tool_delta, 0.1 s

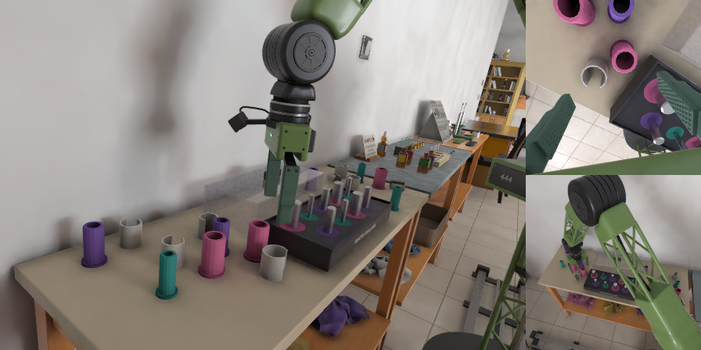R 49 211 553, 0 100 0, -16 0 99, 104. Base. Camera 332, 3 29 96, 99 -11 0

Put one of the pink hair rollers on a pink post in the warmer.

R500500515 B500500500
